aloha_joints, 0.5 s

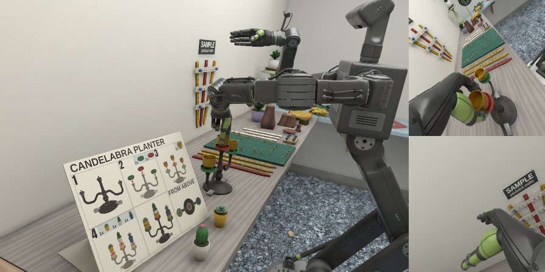R joints 68 34 -26 130 32 -89 115, 505 -122 570, 62 75 -23, 78 -61 13, 96, tips 15 -12 123, 21 106 124, 4 106 125, -13 107 122, -28 104 102. L joints 91 48 -100 91 121 -57 -57, 484 161 198, 0 0 -100, -4 100 0, 42, tips 16 -14 124, 24 -71 126, 6 -71 125, -10 -40 66, -22 -39 60. Torso joints 445. Base. Camera 295 1258 545, 22 -93 -29, -96 -26 9
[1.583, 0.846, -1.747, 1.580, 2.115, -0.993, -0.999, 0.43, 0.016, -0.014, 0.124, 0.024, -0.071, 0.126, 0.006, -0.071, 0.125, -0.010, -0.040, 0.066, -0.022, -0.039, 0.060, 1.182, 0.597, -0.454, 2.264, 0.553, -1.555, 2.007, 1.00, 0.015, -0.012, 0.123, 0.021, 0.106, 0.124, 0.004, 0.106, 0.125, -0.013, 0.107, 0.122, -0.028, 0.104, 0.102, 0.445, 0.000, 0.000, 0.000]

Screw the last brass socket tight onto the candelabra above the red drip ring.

[1.522, 0.599, -1.673, 1.215, 2.224, -1.530, -1.741, 0.20, 0.016, -0.059, 0.109, 0.021, -0.046, 0.117, 0.005, -0.047, 0.116, -0.010, -0.040, 0.061, -0.020, -0.039, 0.056, 1.164, 0.602, -0.455, 2.278, 0.544, -1.549, 2.012, 1.00, 0.015, -0.012, 0.123, 0.021, 0.106, 0.124, 0.004, 0.106, 0.125, -0.013, 0.107, 0.122, -0.028, 0.104, 0.102, 0.451, 0.000, 0.000, 0.000]
